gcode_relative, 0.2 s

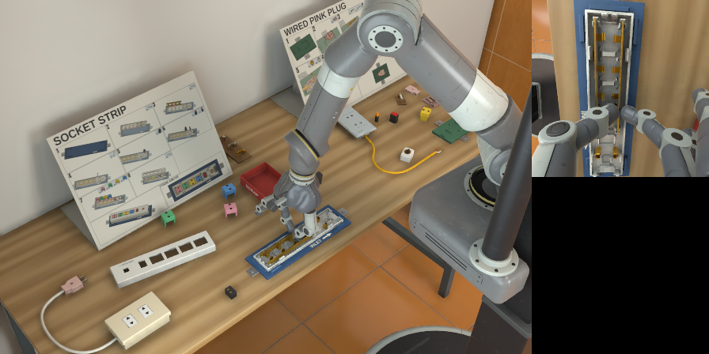R 403 270 37, 6 5 -100, 99 8 6, 1, tips 0 -14 175, 30 99 175, 0 10 177, -30 99 175. Base. Camera -527 1008 1318, 60 -42 -68, -58 -82 0

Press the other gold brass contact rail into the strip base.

G91 G1 X-0.2 Y-0.3 Z0.0 A0.0 B0.0 C0.0 S7.0
M100 (thumb) 0.0 -1.7 0.5
M100 (middle) 0.0 2.2 0.3
